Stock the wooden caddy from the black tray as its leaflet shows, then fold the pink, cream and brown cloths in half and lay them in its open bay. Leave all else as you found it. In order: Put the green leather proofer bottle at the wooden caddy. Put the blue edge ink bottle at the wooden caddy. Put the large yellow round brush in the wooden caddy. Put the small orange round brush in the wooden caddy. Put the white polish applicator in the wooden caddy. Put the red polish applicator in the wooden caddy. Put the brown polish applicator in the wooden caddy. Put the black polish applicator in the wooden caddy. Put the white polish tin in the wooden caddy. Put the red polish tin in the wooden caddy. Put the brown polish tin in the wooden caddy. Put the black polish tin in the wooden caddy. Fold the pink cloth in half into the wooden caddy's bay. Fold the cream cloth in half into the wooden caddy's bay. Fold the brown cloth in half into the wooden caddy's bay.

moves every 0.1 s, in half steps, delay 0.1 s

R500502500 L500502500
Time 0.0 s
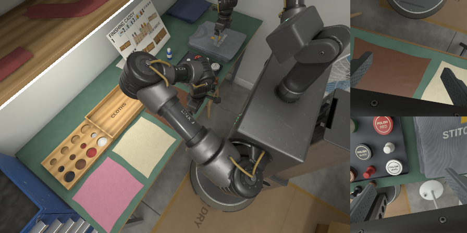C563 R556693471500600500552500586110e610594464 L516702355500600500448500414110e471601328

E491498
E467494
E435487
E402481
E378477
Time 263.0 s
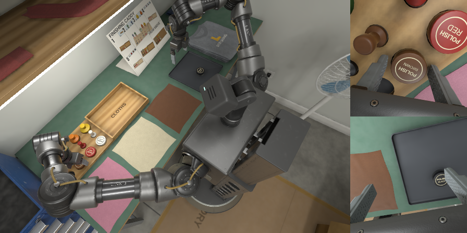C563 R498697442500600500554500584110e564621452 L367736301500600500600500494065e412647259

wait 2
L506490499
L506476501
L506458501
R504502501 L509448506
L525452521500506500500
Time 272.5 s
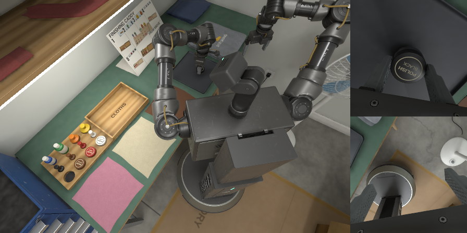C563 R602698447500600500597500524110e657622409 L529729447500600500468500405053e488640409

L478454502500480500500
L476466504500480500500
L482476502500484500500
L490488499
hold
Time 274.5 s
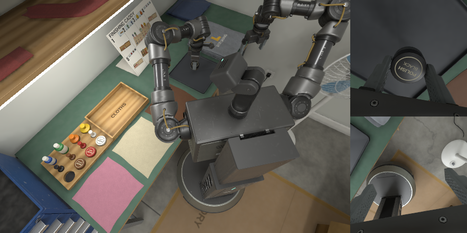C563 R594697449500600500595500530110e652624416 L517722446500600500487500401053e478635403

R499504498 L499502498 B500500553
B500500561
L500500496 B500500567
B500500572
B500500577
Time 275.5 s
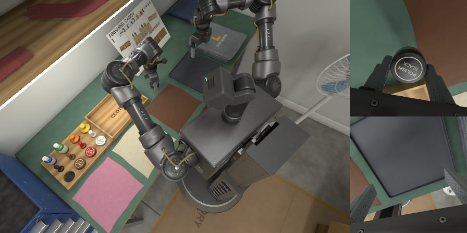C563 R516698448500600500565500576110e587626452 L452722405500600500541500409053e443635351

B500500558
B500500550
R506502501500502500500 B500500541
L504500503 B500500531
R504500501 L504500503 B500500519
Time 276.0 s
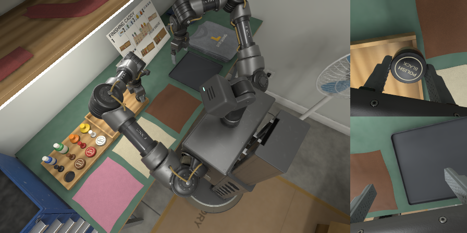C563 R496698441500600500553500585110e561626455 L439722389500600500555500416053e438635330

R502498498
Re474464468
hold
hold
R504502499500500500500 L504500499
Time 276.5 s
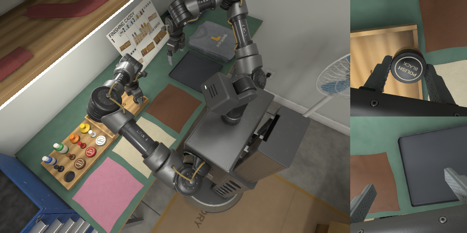C563 R494697440500600500552500586110e558621451 L438722387500600500556500417053e436635327

hold
hold
hold
hold
hold
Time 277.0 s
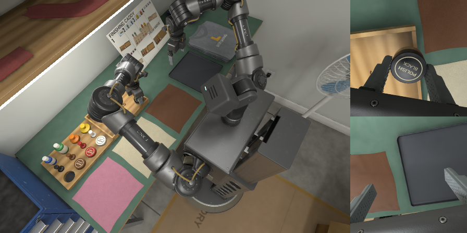C563 R494698441500600500552500585110e559621452 L439722388500600500556500417053e437635328

L496500489500498500500
L488500479500494500500
L479500465500490500500
L471502455500488500500
L459502440500486500500
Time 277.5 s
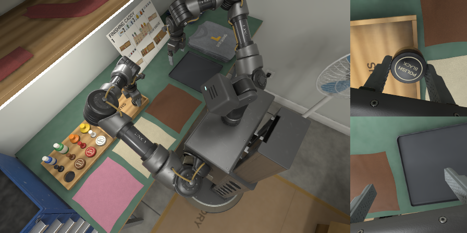C563 R494698441500600500552500585110e559621452 L434722382500600500560500420053e433635322

L453502431500482500500
L446500423500480500500
L441500418498478500500
L440500416498478500500
L440502414500476500500
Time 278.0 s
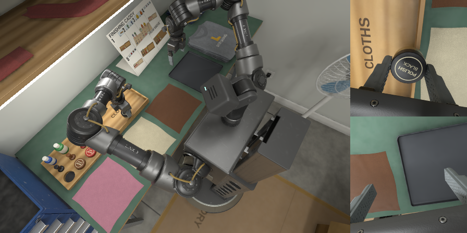C563 R494698441500600500552500585110e559621452 L418722361500600500574500433053e423635304

L442502414500476502500
L440502414500476502500
L442500416498478500500
L442500416498478500500
L440500414500478500500e486510428
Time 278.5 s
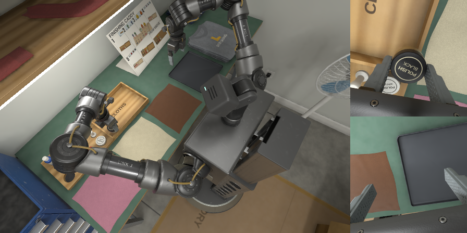C563 R494698441500600500552500585110e559621452 L404723341500600500585500447053e416636283

L440502416500478500500
L440502414500476500500
L440502414500476502500
L442500416500478502500
L442500416500478502500
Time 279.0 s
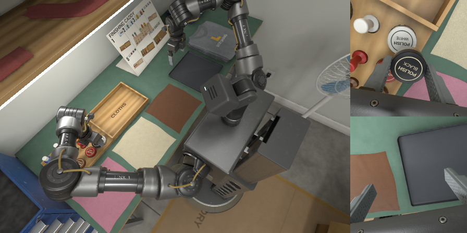C563 R494698441500600500552500585110e559621452 L388723320500600500594500465053e415638265

L441500418500476500500
L440502416498474500500
L437504419500478500500
L434508425500482502500
L435510431500486502500e492516511
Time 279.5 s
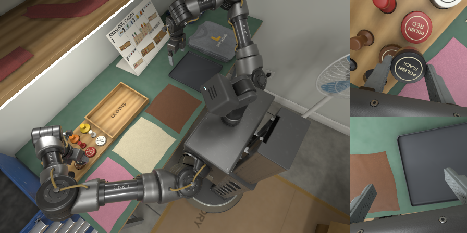C563 R494698441500600500552500585110e559621452 L372724300501600501599500484053e415642255

L437510438498486502500
L447508448498488502500
L458508458500490502500
L470506469500492502500
L480504477
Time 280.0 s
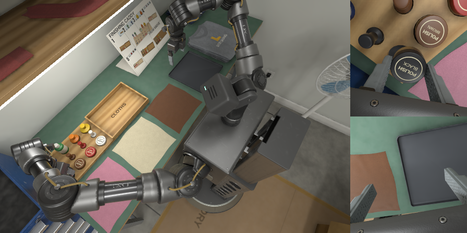C563 R494698441500600500552500585110e559621452 L358726287500600500600500493053e414644256

L492502488
L503502496500498500500
hold
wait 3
L508500500
hold
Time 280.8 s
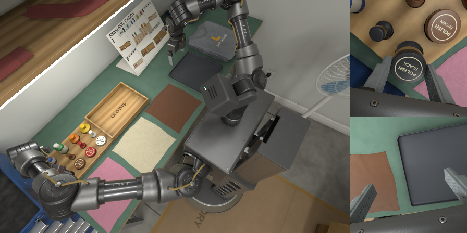C563 R494698441500600500552500585110e559621452 L356726286500600500600500495053e414645257

hold
L508504500
L510508500
L510512500
L508512500
L508512500
L508512502
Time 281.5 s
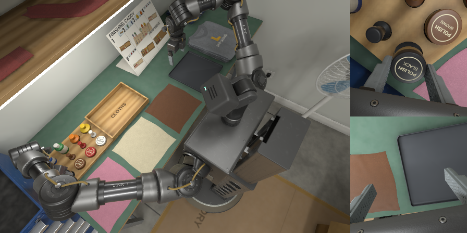C563 R494698441500600500552500585110e559621452 L357729286500600500600500495053e413646257

L508512502
L506512499
L506512499
L506512499
L508512500
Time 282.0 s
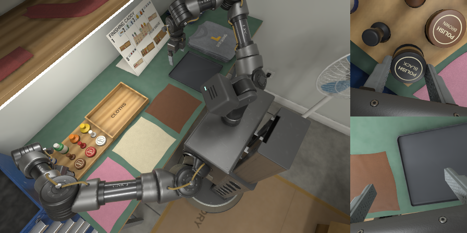C563 R494698441500600500552500585110e559621452 L356732286500600500600500495053e413648257

L508510500
L508510500
L506512499
L506512499
L506512499
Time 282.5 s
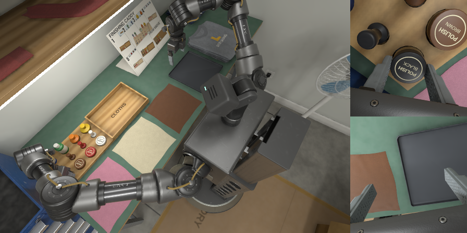C563 R494698441500600500552500585110e559621452 L356735286500600500600500495053e412649256

L508512500
L508512500
L508508500
hold
L506500499
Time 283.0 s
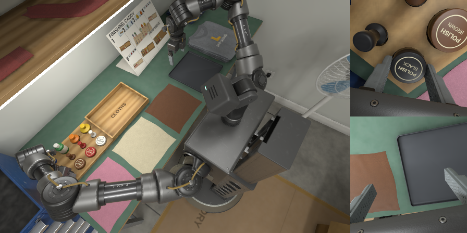C563 R495698441500600500552500585110e559621452 L357736286500600500600500495053e412650256

hold
hold
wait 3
L508500502500500500512
hold
hold
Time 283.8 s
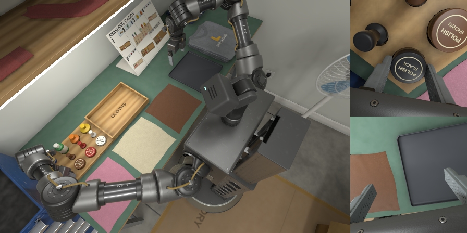C563 R494698441500600500552500585110e559621452 L357736286500600500600500495055e412650256

L506500499
hold
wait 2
L506488499
L506474499
L508456500
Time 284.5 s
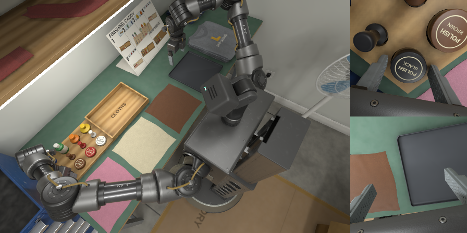C563 R494698441500600500552500585110e559621452 L356735286500600500600500495065e413649256

L512448500498498500497
L524454501498490500500
L540470502498480500500
L556486504500470500500
L566494506500464500494
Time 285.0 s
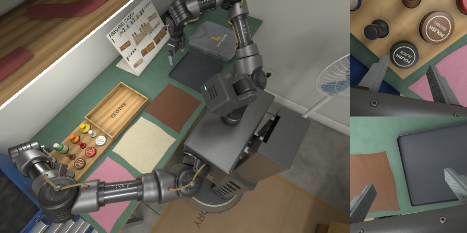C563 R494698441500600500552500585110e559621452 L361724287500600499600500504062e415644251

L571496503500462500500e508498469
L568498498500464498500e510494473
L556498495500464498500
L542500492500462498497
L530500494500462498500
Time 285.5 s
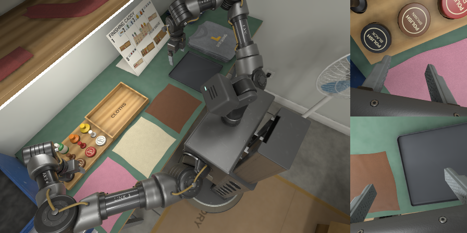C563 R495698441500600500552500585110e559621452 L375723286499600500594501535053e418643241

L524500495500462500500e498504500
L522500494500464500500e498504502
L520500492500464500500e498506502
L520500492500464500500
L520500494500464500497
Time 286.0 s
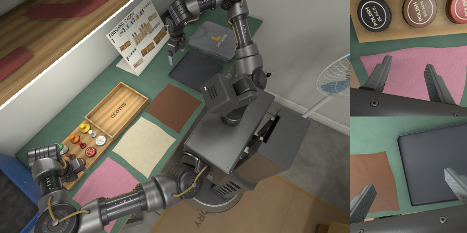C563 R494698441500600500552500585110e559621452 L380724285500600500578501563053e420644237

L520500494500464500500e500498502
L520500492500462500496e502492502
L522500492500462500500
L522500492500462500500
L520500490500464500500
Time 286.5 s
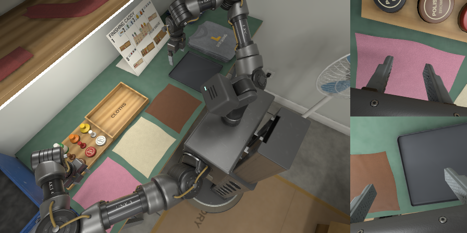C563 R494698441500600500552500585110e559621452 L384724283499600500554501584049e422643233

L519500490500464500500
L520500490500464498500
L520500490500464498497
L522500490500462500500
L520500490500462500496
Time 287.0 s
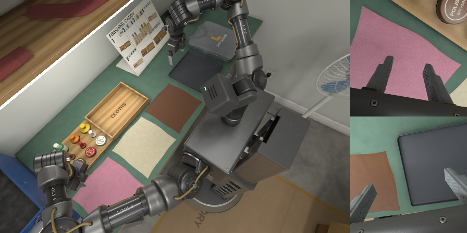C563 R494698441500600500552500585110e559621452 L388724280500600500524500597046e423645229

L520500490500464500500e500502498
L520500490500464500500e502496498
L520500490500462500500
L520500490500464500500
L520500492500466500500
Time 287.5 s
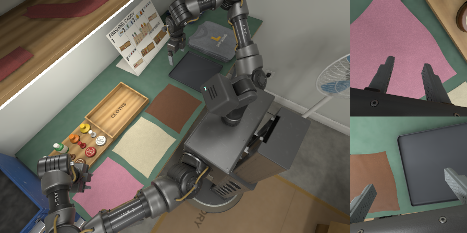C563 R494698441500600500552500585110e559621452 L392724277499600500489500599045e425646225

L518500492498468500497e500498502
L516500493498472500500e499494504
L513500495500476500500e499496504
L513500497500482500500
L511500496500488500500
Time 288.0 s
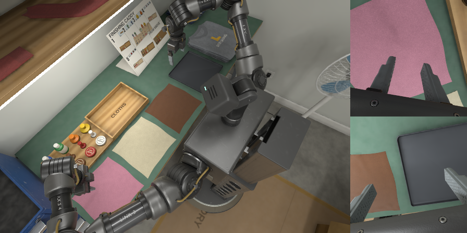C563 R494698441500600500552500585110e559621452 L395724275499600500468500595042e426646223

hold
hold
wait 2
R506500501
R509496506502502500500
R514494513
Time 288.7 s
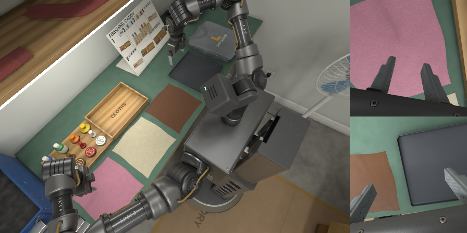C563 R495698441500600500552500585110e559621452 L395724275500600500464500593042e427646222

R519490518504504503500
R522486523504504503500e499482487
R527482528505506503500e501476484
R532478533506508501500e508476483
R537476536508508502500e512478484
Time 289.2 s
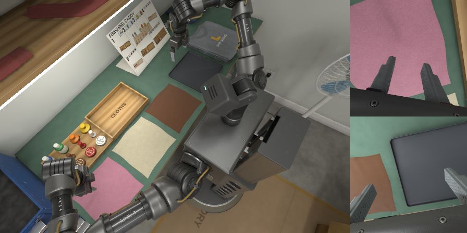C563 R499694446498600504555498583110e566617451 L395724275500600499464500593042e427646223

R543472540507510504500e518476483
R548470543507510504500e526474483
R556468544507512506500e530474484
R560468545507512506500e534474483
R566468546507514506500e541476480
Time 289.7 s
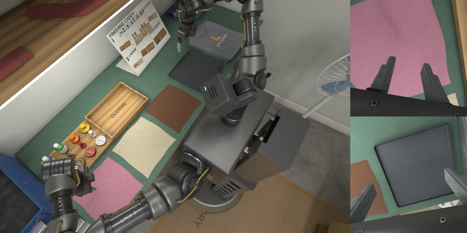C563 R511685458495599510563495577110e581613449 L395724275500600500464500593042e427646223

R571468543505514505500e543478478
R575470542505514507500e549482480
R580472539504514509500e553486480
R584478536502514509500e555490479
R587482534500516510500e558494477
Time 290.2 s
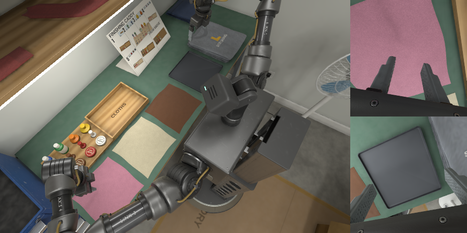C563 R527678467491599514571497570110e601611444 L395724275500600500464500593042e427646222

R586488528500514510500e557500479
R587494524498514512500e561506480
R586502520495512513500e561514482
R581508515495512513500e559520484
R576516508493510515500e556526485
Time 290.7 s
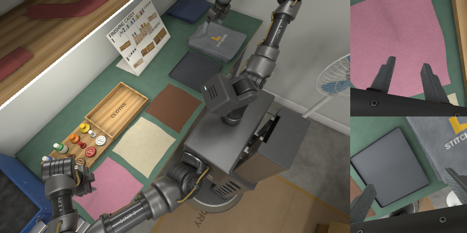C563 R547676473482597513579507561110e623618440 L395724275500600500464500593042e427646222

R569524502491508514500e553532489
R560532498490504516500e551538492
R550538494489502516500e544544497
R541544490488500518500e537548500
R530548484486496518500e532552503
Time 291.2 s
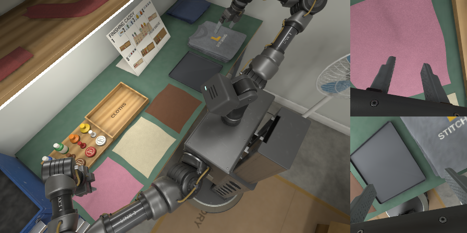C563 R561683473469595506579523556110e640634438 L395724275500600500464500593042e427646222

R517550479486492518500e525554507
R505550477488490518500
R494550472488486518500
R482550468488482516500e495564532
R472546466488480516500e483570541
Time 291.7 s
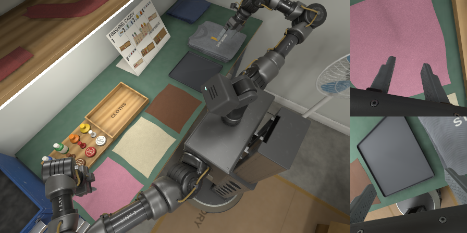C563 R561695467454588492569541559110e648650439 L395724275500600500464500593042e427646222

R461540463490478516500e469576551
R455534460493474515500e460572555
R450526457495472513500e449570561
R446520456497470514500e440562561
R444516456500470512500e434554562
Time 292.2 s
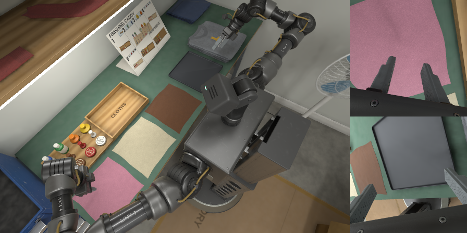C563 R550702457446581476549553569110e644664446 L395724275500600500464500593042e427646222

R446510456500468510500e428542561
R448504454502468509500e422530559
R452500455505468507500e422520553
R456498456507468506500e422510551
R461496459509468504500e421498547
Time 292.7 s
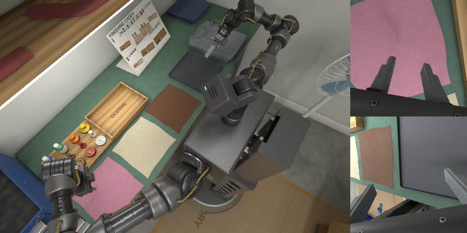C563 R535703445450578462522554581110e631670456 L395724275500600499464500593042e426645223

R467492462512470502500e422486543
R472488466514472501500e427472538
R476488468515474499500e430462534
R481488472515474499500e431458528
R486490477517476497500e434452523
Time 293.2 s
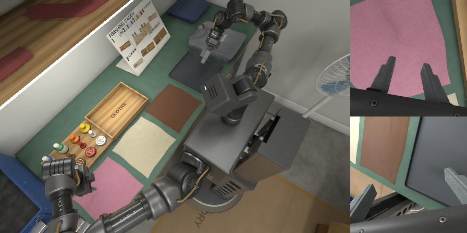C563 R528701437458582460503545589110e619664462 L395724275499600500464500593042e427646222

R492488482517478497500e439444516
R495488485517480497500e445442511
R500488488517482495500e449440508
R504490491517486495500e453440502
R505488495517488495500e455438499
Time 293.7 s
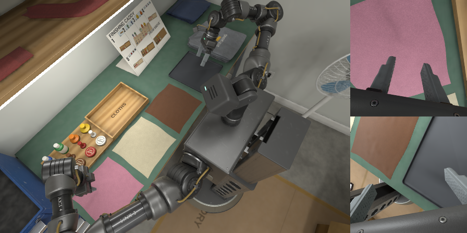C563 R526697433467588466488531594110e612653463 L395724275500600499464500593042e427646223

R507488497515488495500e458436495
R510490500515490495500e463438492
R510490502515492495500e463442492
R511490504513494495500e465444491
R513492505513494495500e468446489
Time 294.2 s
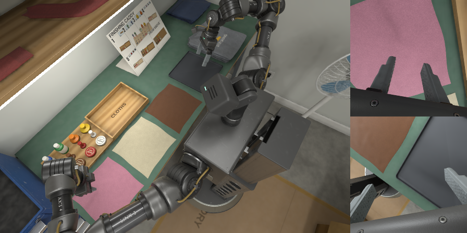C563 R527694432474594476481519596110e609642461 L395724275500600499464500593042e427646223

R513492505511494496500e472450488
R513492505511496496500e472454488
R511492506509498496500e471456490
R511496506509498498500e473460490
R509496504507498497500e475464493
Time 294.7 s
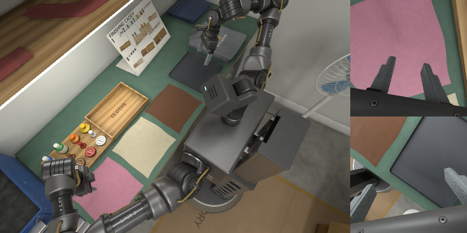C563 R529692434478596484478511597110e609635458 L395724275500600500464500593042e427646223

R509496504e475468493
R507498504502500498500
hold
R506502501
hold
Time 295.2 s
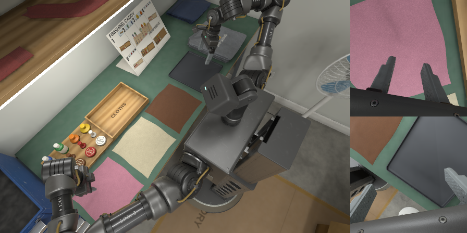C563 R530691434479597487478508597110e609633457 L395724275500600500464500593042e427646222

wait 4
R506502501
R508502502
hold
hold
hold
R495506493502500498497
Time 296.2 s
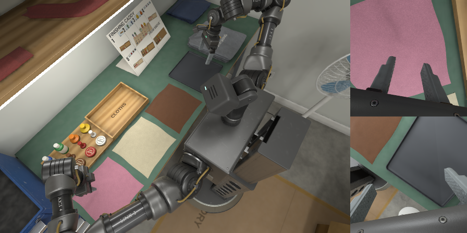C563 R530691434479597487478508597110e610633457 L395724275500600500464500593042e427646222

R485510485
R472516476503500496492
R461520469503500496487
R451526459503500495500
R443530451503500495491e380450489
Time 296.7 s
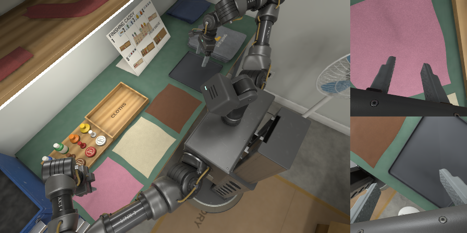C563 R524695429482598490478506597094e597627457 L395724275499600499464500593042e427646222

R434532445503500495500e363450482
R428534442503500495491e350456475
R425536437504500493500
R425538437504500493491
R425536437506500493500
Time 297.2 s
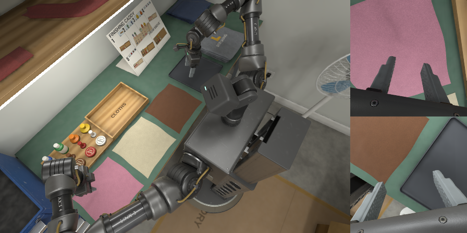C563 R506703415489599493478504598069e566619452 L395724275499600499464500593042e427646223

R427536440505500495491
R425536437505500495500e354500435
R427536440504500493492e364506429
R430534443504500493500e374512427
R435532448503500495495e386518429
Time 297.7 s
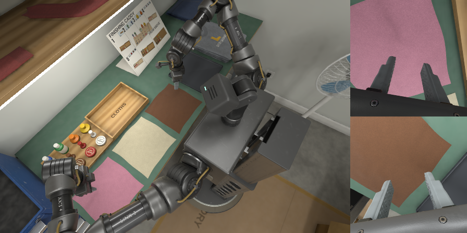C563 R487711400496600497479502598050e535619438 L395724275499600499464500593042e427646223

R444528454505500497500
R455524462503500496497
R467518473502500498500
R477512481502500498500
R490506490
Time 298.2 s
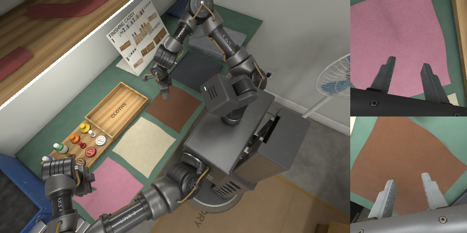C563 R474717390500600500479500598042e520622427 L395724275500600499464500593042e427646223

hold
hold
hold
L504500503
L503500505 B500500501
